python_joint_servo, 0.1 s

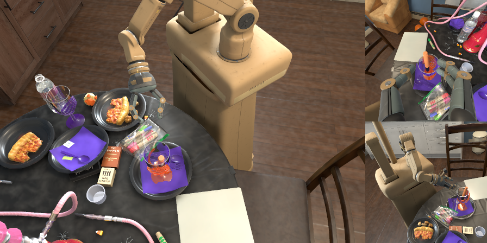R joints 104 44 97 48 72 -63, 150 -385 291, 77 -26 -58, -32 -95 -1, 40, tips 0 -27 122, 10 27 123, -10 26 124. Torso joints 541. Camera 582 -533 923, -48 28 -83, 55 84 -3
arm.servo_j([1.822, 0.762, 1.687, 0.840, 1.257, -1.091])
arm.gripper.move(0.040)
arm.move_thumb(0.000, -0.027, 0.122)
arm.move_index(0.010, 0.027, 0.123)
arm.move_middle(-0.010, 0.026, 0.124)
torso.move(0.541)

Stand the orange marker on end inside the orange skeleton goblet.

arm.servo_j([1.826, 0.756, 1.683, 0.826, 1.269, -1.085])
